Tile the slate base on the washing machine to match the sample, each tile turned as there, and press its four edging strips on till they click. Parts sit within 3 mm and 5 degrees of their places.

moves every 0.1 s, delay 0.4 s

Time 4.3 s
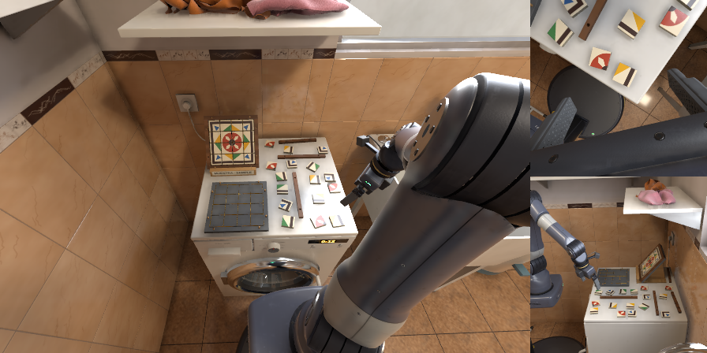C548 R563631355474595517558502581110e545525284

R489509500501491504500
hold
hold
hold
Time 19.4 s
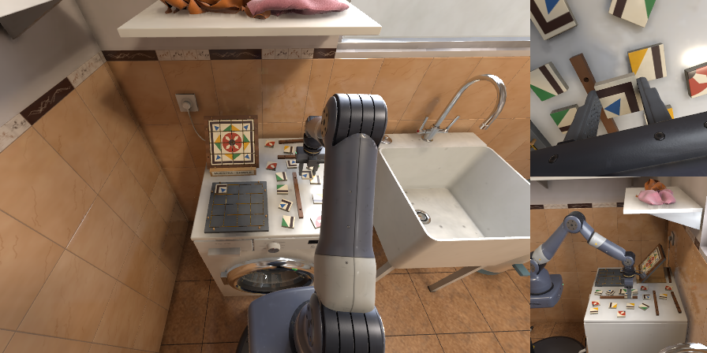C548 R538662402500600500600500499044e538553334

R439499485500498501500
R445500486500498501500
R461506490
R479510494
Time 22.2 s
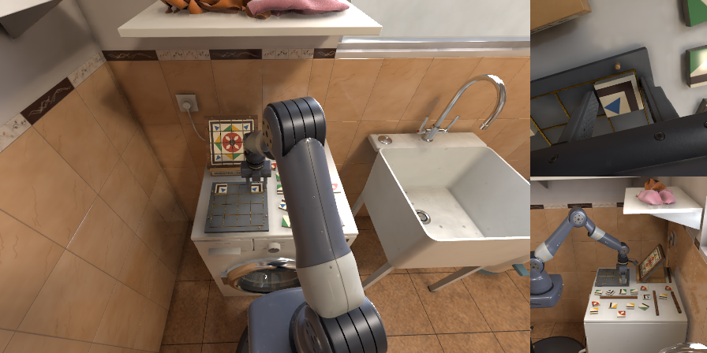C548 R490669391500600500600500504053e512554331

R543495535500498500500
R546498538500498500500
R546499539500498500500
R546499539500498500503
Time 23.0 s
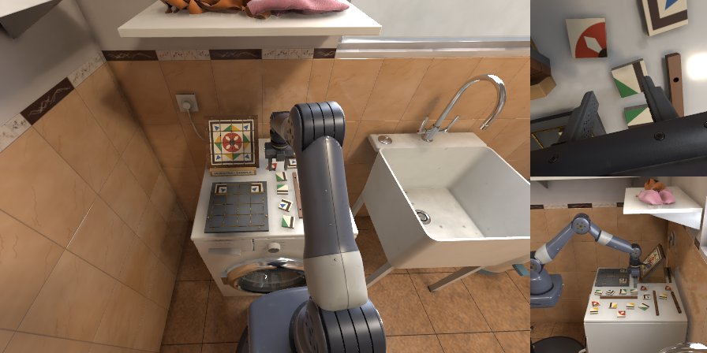C548 R515662413500600500600501507054e524560339

R504508502
hold
R500500500
hold
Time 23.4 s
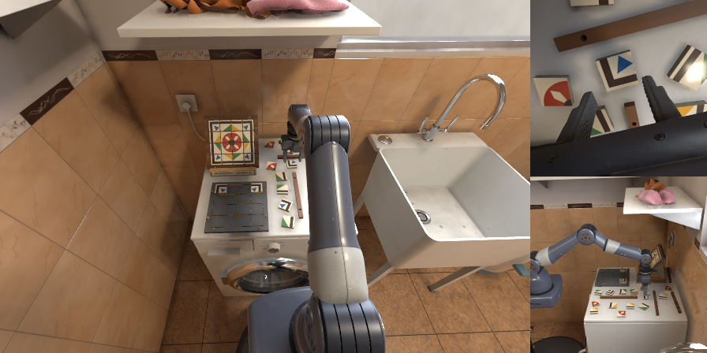C548 R529665425500600500600500509056e532572347

R500499499
R500499499
R499501500
R498504501500501500500
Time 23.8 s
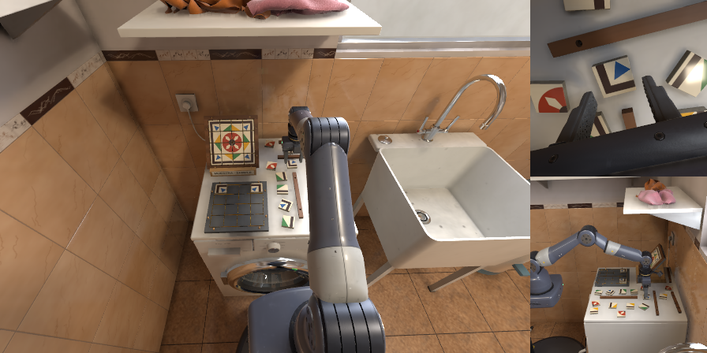C548 R530667426500600500600500509056e532574348

R498510500
R500514499
R500512499
R500508499
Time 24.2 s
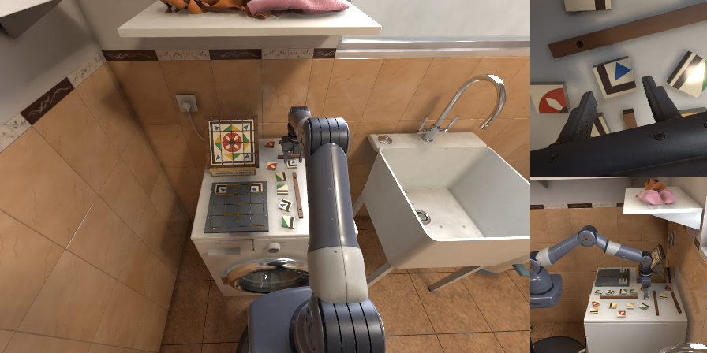C548 R529667426500600500600500509056e532574348

R500504499
R501502499500500500484
hold
hold
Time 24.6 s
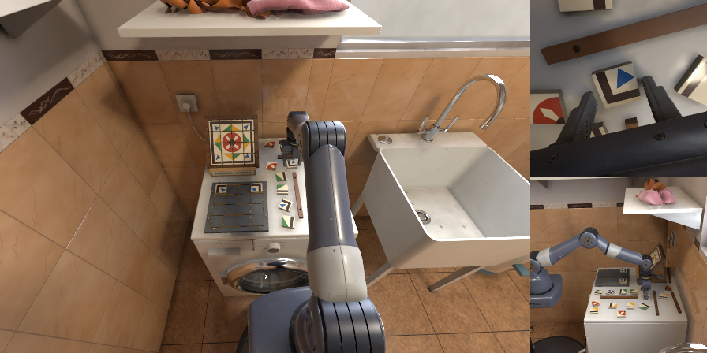C548 R529672426500600500600500508056e532577349

hold
R500497500
R500490500500500500495
R498481497
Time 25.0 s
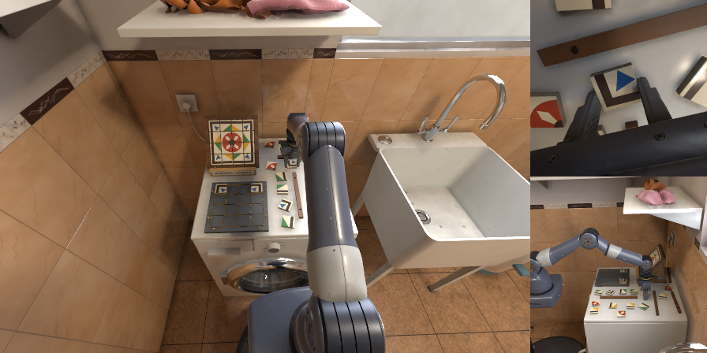C548 R529673426500600500600500508044e532578350

R489473487
R477471475
R466480464
R459492457500501500500
R457499454
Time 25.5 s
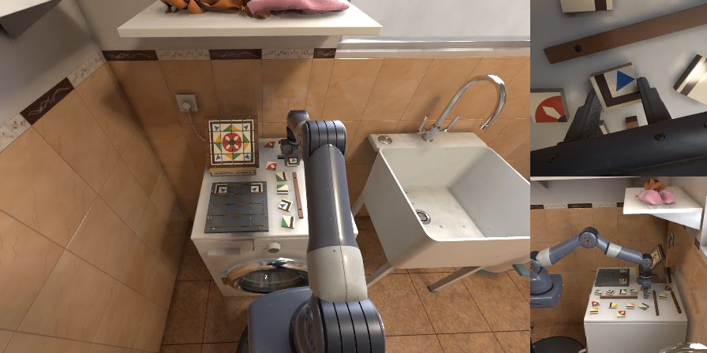C548 R529670426500600500600500508044e532576348

R456499453
R457499454499501501500
R457499455
R457499455
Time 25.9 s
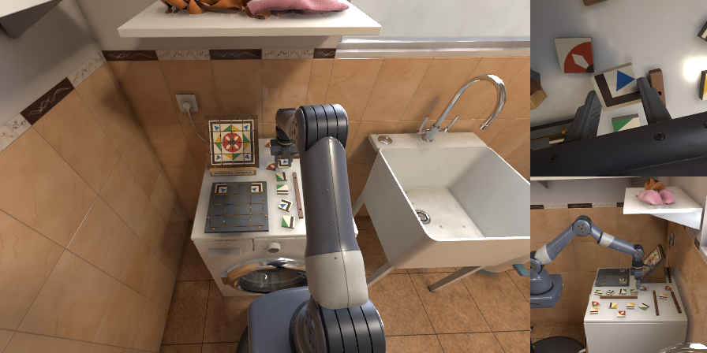C548 R515662412501600501600499508044e525560339

R457499454500501500500
R457499454
R458499455
R458498456
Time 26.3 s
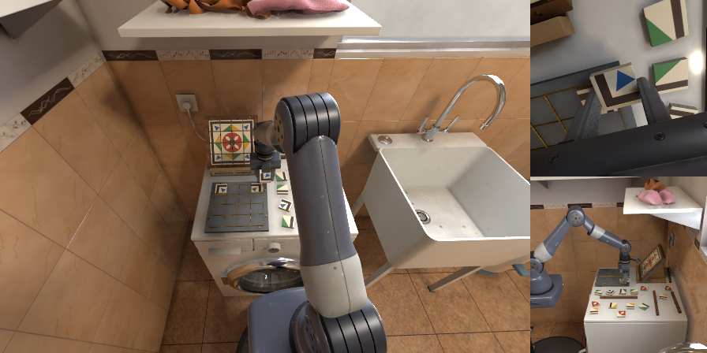C548 R496662393500600500600500507044e516550329

R457499455500501501500
R459499457
R463500460499501501500
R474505472
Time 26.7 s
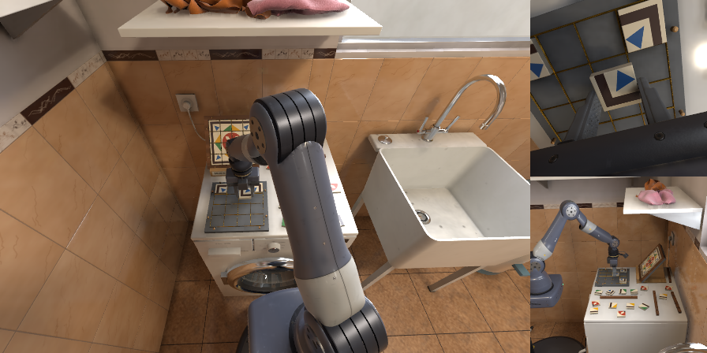C548 R478662373501600500600499506044e507545319

R486510485
R496508495
R500502498
hold
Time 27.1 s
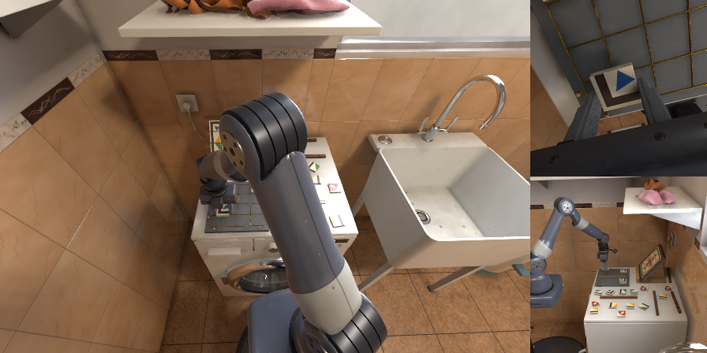C548 R460662354500600500600500504044e498542309

R501499500
hold
hold
R501503500
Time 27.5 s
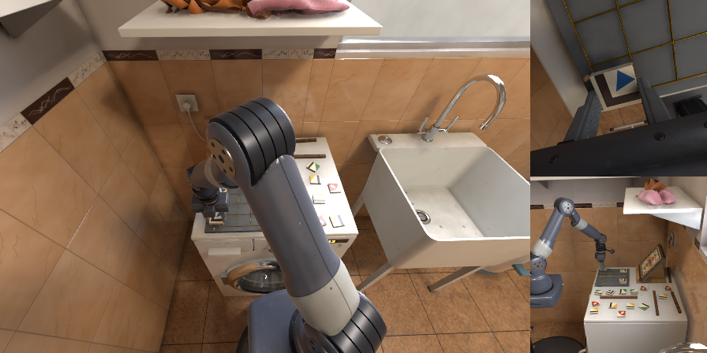C548 R456665350500600500600500504044e495544309

R500507500
R500508500
R501507500
R501504500
R501502500500500500510
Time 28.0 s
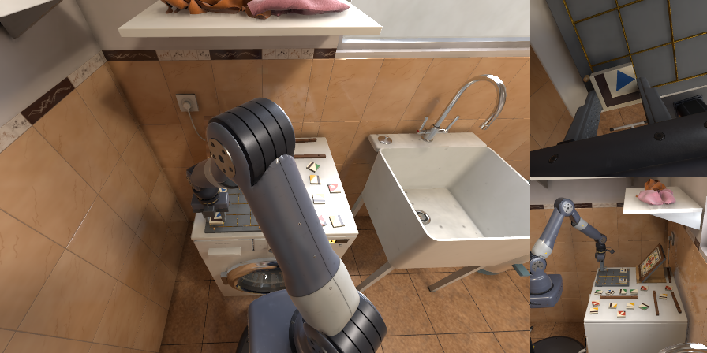C548 R456666351500600500600500504044e495544309

R501500500501500500509
R501499499
hold
R501498500
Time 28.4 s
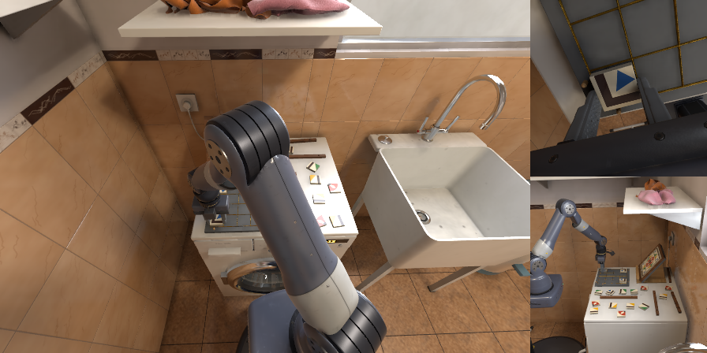C548 R455669351500600500600500504044e493546311

R502490500
R507483501500498500500
R526483507500488500500
R545489514500478500503
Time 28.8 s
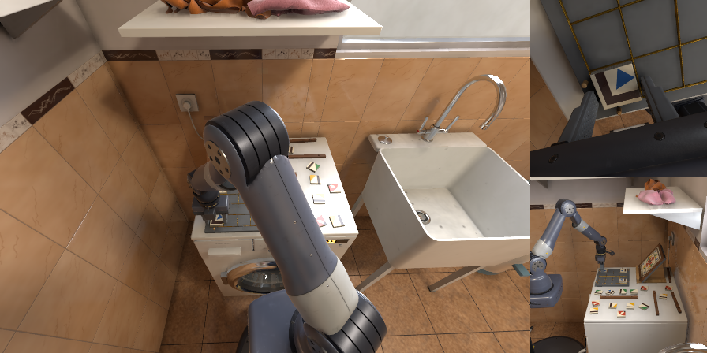C548 R455669351500600501600500504053e493546311

R557495517500473500500
R560498518500471500500
R561499518500470499500
R561500518500470499500
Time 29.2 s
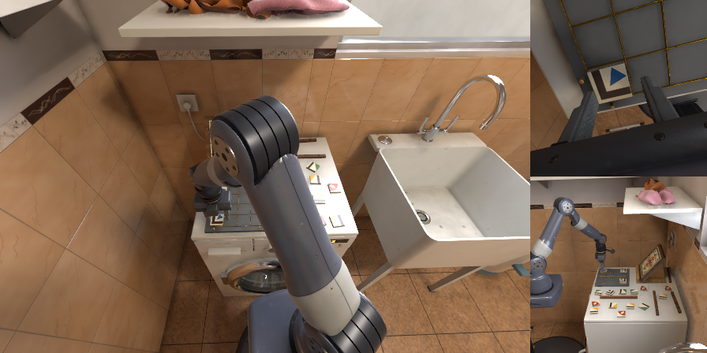C548 R460664352500600501599500512053e498542309

R562500519500470499500
R561500519501470499500
R559501518501470499500
R553503516500473499500
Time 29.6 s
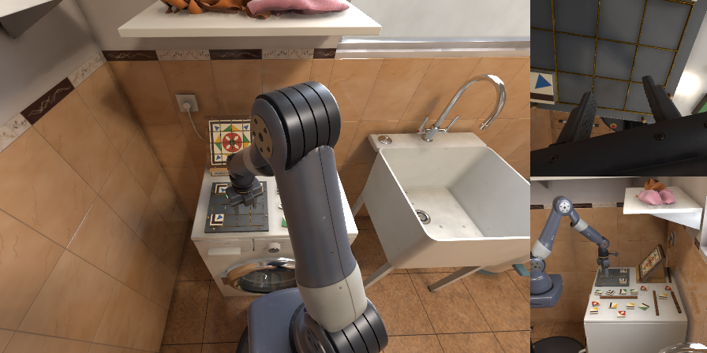C548 R485663360500600500586500551056e511539312

R536510511500483500500
R518515505500492500500
R505511501
R501503500501499499500
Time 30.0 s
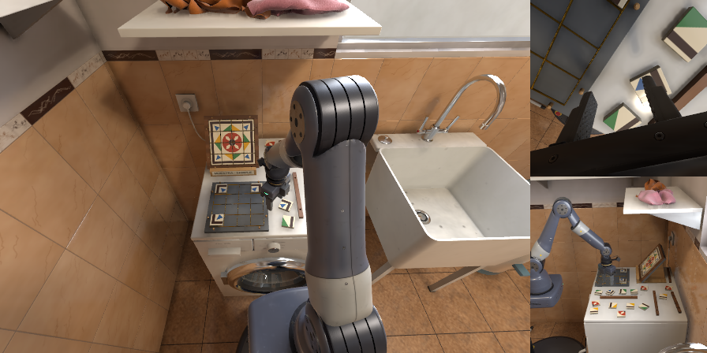C548 R511663369500600500555500584056e523538316

R500500500
hold
hold
hold
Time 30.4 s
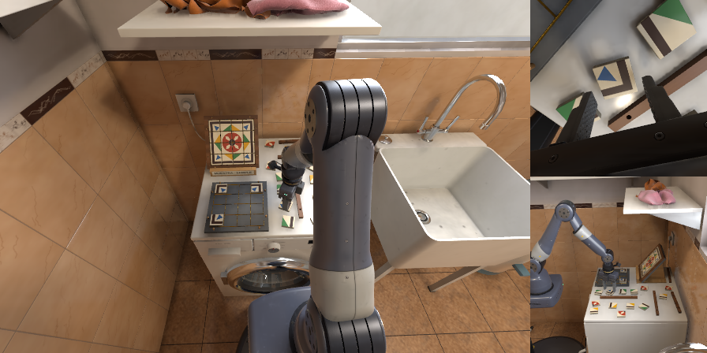C548 R521668372500600500540501592056e528541321

hold
hold
R500500499
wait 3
R500506499500501500500
R499512498
R500513498
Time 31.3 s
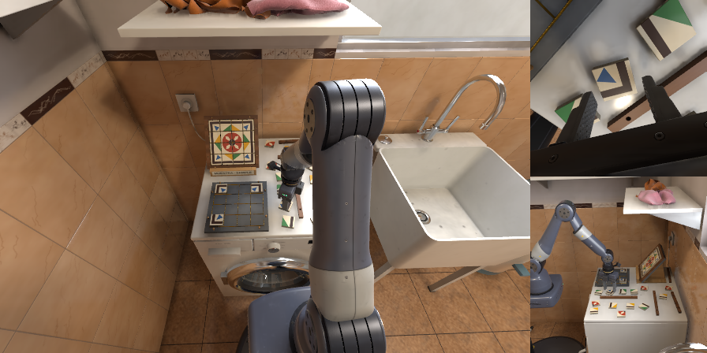C548 R521668372500600500540500592056e527541321

R500508499
R500504499
R500502500500500500484
hold
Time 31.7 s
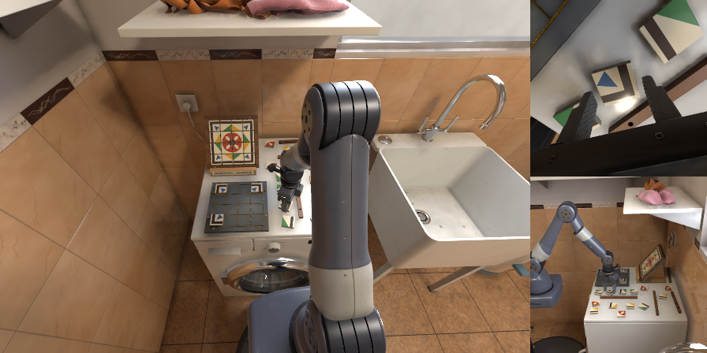C548 R520671371500600500541500591056e527543323

hold
R501499499
R501497499
R501490499500500500495
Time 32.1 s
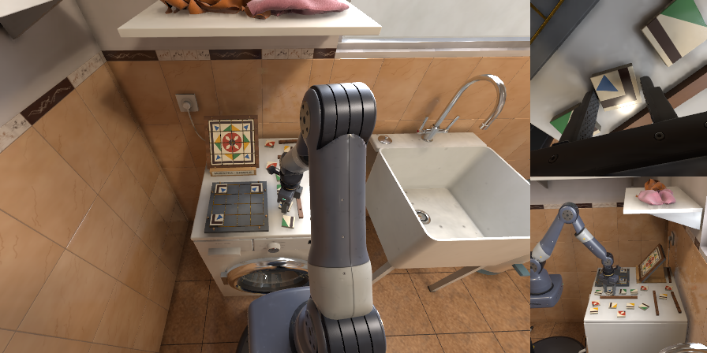C548 R520674371500600500541500591047e527544325

R498481498500503500500
R487474491500515500500
R474472482500528500500
R463482474500541500500
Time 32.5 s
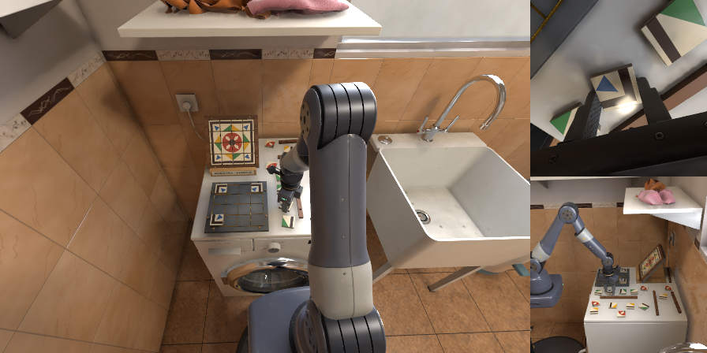C548 R520673371500600500541500591044e527544324

R456494471500549501500
R455499470500551501500
R458501472500548501500
R471506480500533501500
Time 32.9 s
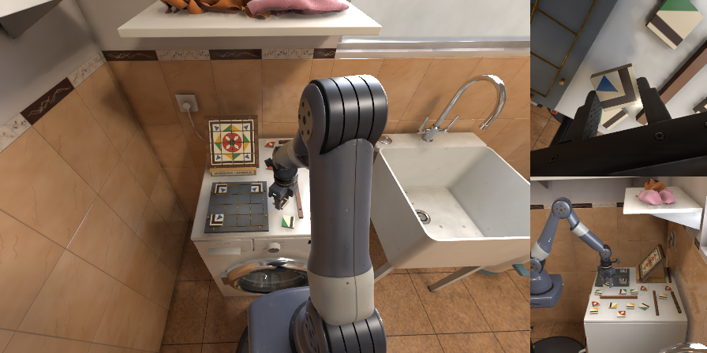C548 R512662366501600501566499575044e525538316

R484511489499518501500
R494508496499508501500
hold
hold
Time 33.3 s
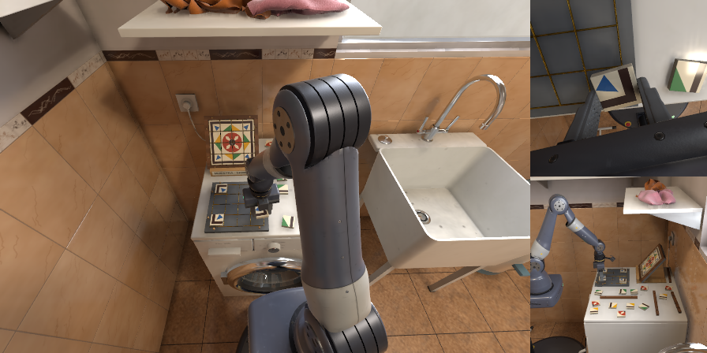C548 R494662354501600501599499514044e516535309

hold
R501504500
R501508500
R501508500
R501506500
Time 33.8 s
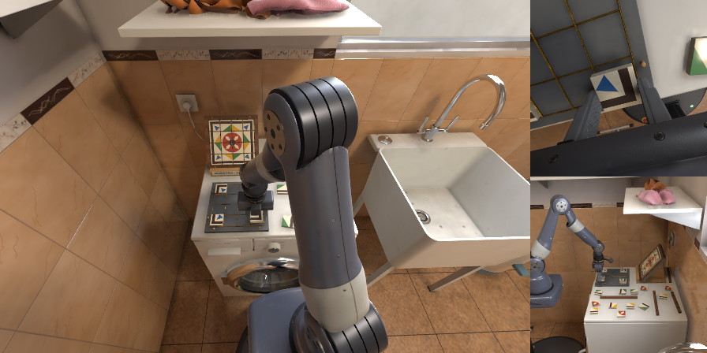C548 R491665353500600500600500504044e513537310

R501504499
R501502499501500500510
R501501500501500500509
hold
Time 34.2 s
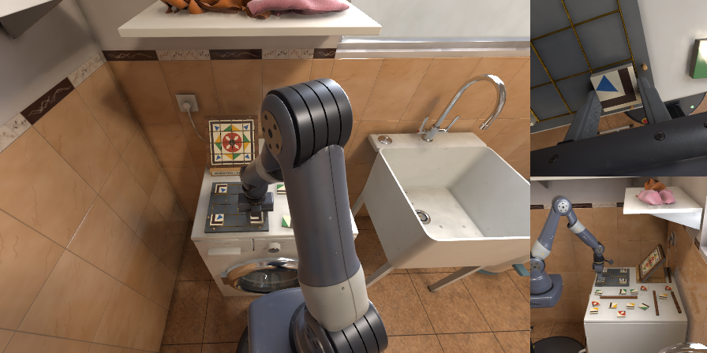C548 R491668353500600500600500504044e512538312

hold
R501497499
R502490499
R507483499500501500500
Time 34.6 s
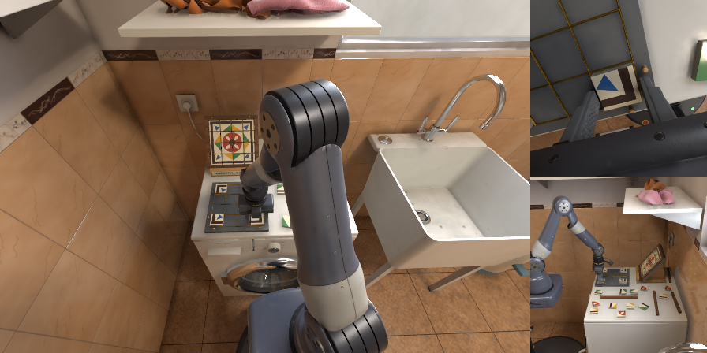C548 R491669353500600500600500504053e512539313

R527484500500506500500
R549490501500511500503
R560496501500513500500
R556501501500512500500
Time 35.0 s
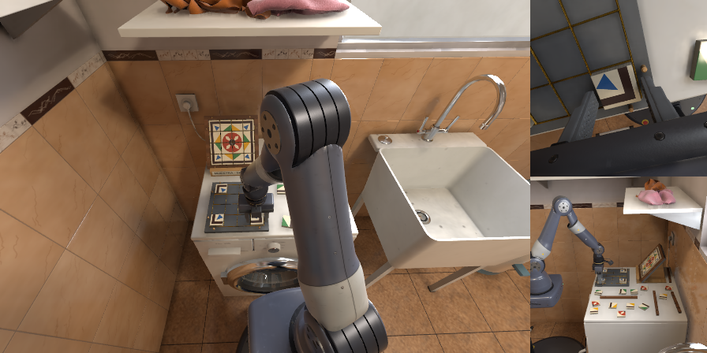C548 R492668353500600500600500504053e512538311

R538509500500509500500
R520515500
R507511499500501499500
hold
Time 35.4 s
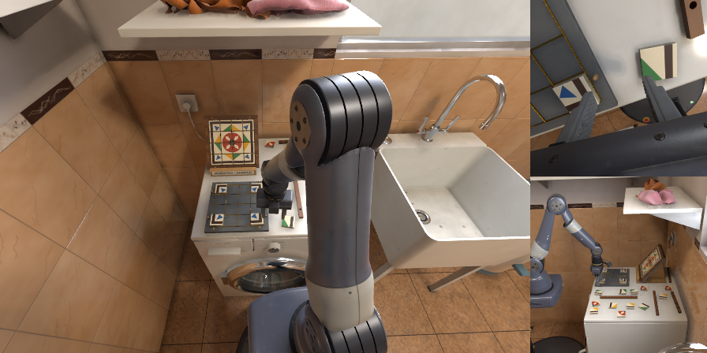C548 R509663353500600500600500490056e522534308

R501500499
hold
R500501500
R500508500
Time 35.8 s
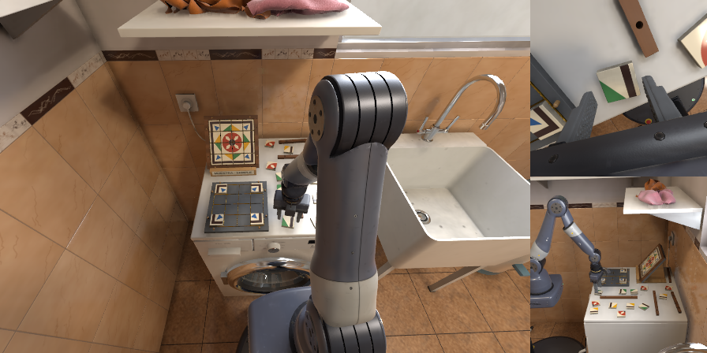C548 R520668354500600500598500482056e527535312

R501514500
R501513500
R501509500
R500505500
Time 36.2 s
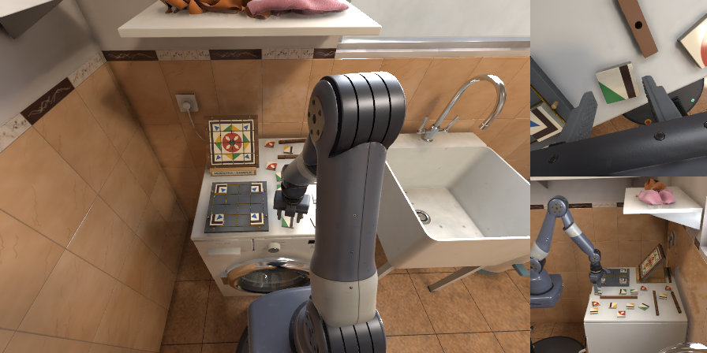C548 R520668354500600500598500482056e527535312

R500502500500501500484
hold
hold
hold
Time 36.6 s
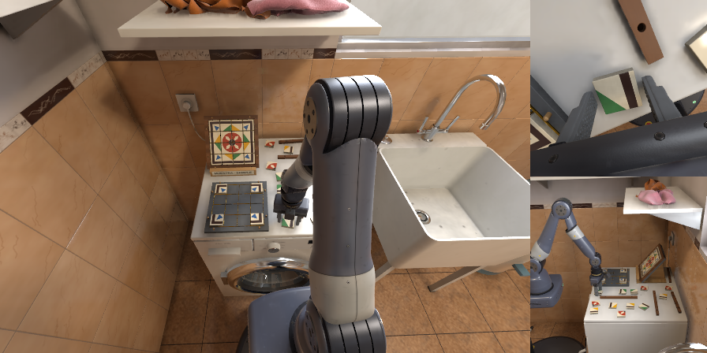C548 R520673354500600500598500482056e526538317

R501498499
R501490499500499500495
R499481501500497500500
R487474508500487500500
R473473517500475500500
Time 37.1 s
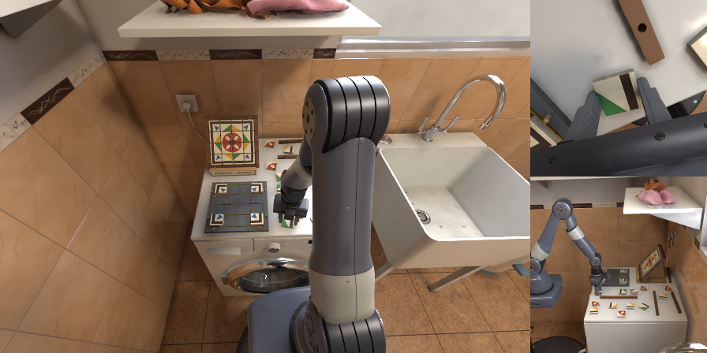C548 R520674354500600500598500481044e526539317

R460482527500463500500
R452493533500454500500
R448500534500450500500
R449500534500450501500
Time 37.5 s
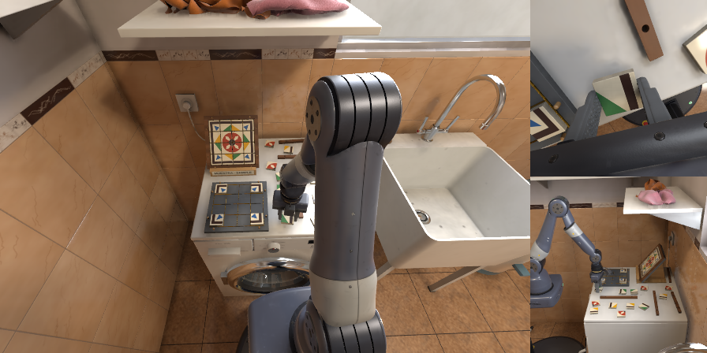C548 R518667355500600500600500490044e526536312

R449499534500450501500
R449499534500451500500
R450500533501452500500
R453501531501455501500
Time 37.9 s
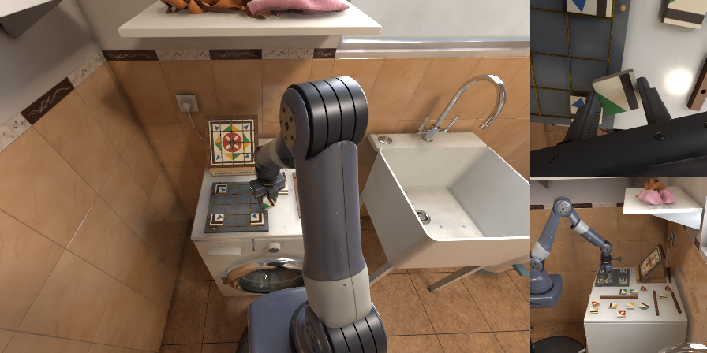C548 R498662368501600500585499552044e517539316

R468506521500469501500
R484510511500483501500
R495507503
R500501500
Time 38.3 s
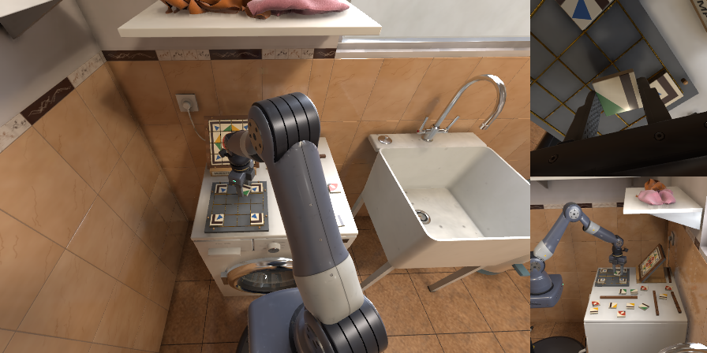C548 R475662383501600500527500596044e505550324

hold
hold
hold
hold
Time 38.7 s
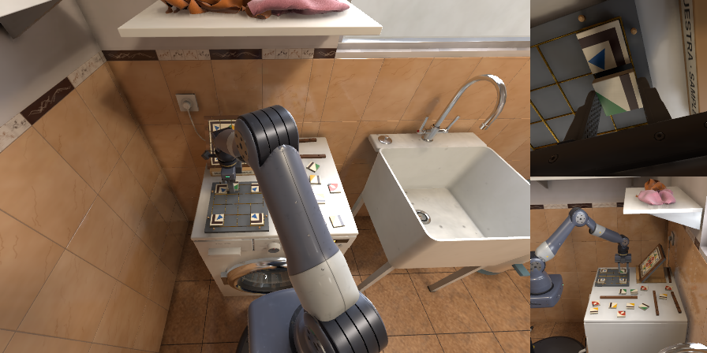C548 R466665389500600500496500600044e500557329

R502499499
hold
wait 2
R501503499
R500507499
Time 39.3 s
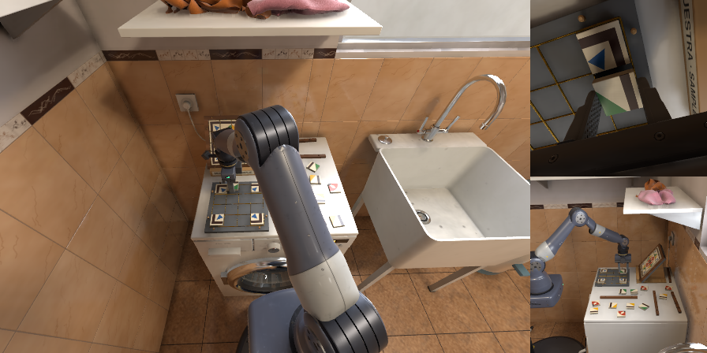C548 R466665389500600500497500600044e500557329

R500508499
R501505499
R501503499
R501501499500499500510
R501500499500499500509
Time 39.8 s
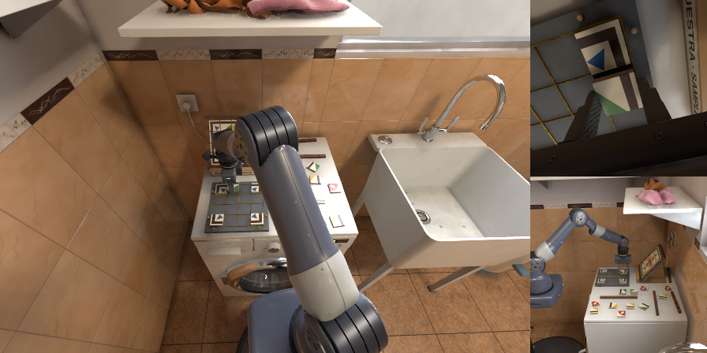C548 R466667389500600500497500600044e500558329

hold
hold
R501497499
R502490500500501500500
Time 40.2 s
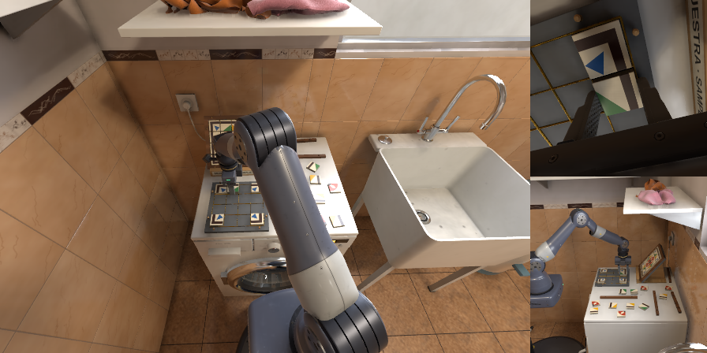C548 R466669389500600500496500600048e499559330

R505483501500504500500
R520479509501515503500
R537480518501527505503
R548483525502536506500
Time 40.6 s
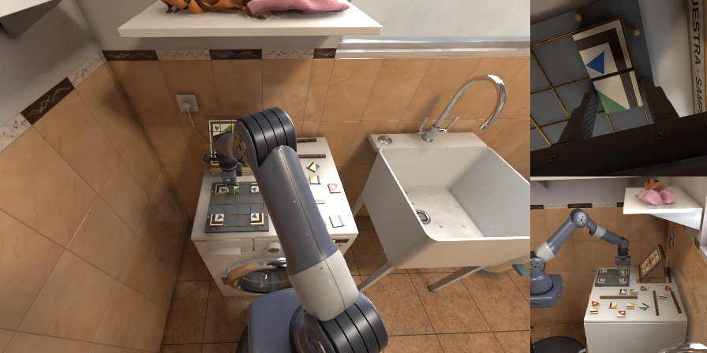C548 R466668389500600500496500600053e499559330

R550487528502539507500
R549490532503538506500
R548493537504538505500
R545497542505536504500
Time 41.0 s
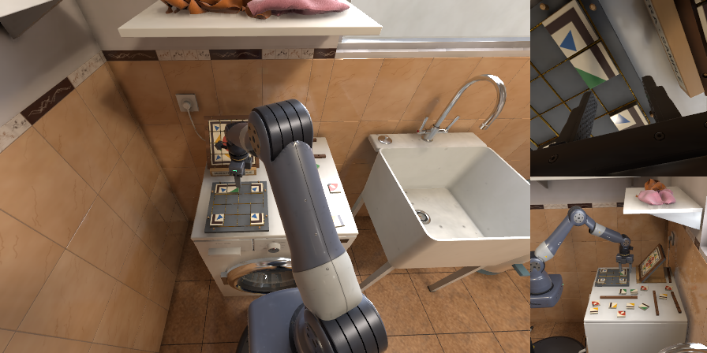C548 R477660395495600502525500597056e506554329

R543500545505534504500
R539502549506533503500
R535504550506531502500
R533506552506530501500
